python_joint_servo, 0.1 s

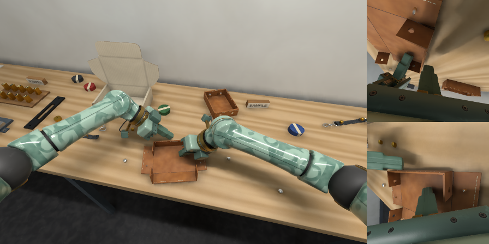R joints 55 26 -70 94 78 -65 -118, 488 3 797, 17 57 -80, 28 -81 -51, 0. L joints 63 28 -66 74 117 -72 -35, 543 51 831, -3 -70 -71, 99 6 -10, 0. Torso joints 296. Base. Head 0 48. Camera 160 0 1330, 67 0 -74, 0 -100 0
right.servo_j([0.958, 0.460, -1.215, 1.649, 1.362, -1.129, -2.059])
right.gripper.move(0.000)
left.servo_j([1.097, 0.483, -1.150, 1.287, 2.050, -1.262, -0.618])
left.gripper.move(0.000)
torso.move(0.296)
base.move(0.000, 0.000, 0.000)
head.move(-0.001, 0.838)

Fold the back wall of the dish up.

right.servo_j([0.954, 0.454, -1.220, 1.634, 1.353, -1.128, -2.063])
left.servo_j([1.100, 0.543, -1.149, 1.399, 2.032, -1.250, -0.564])
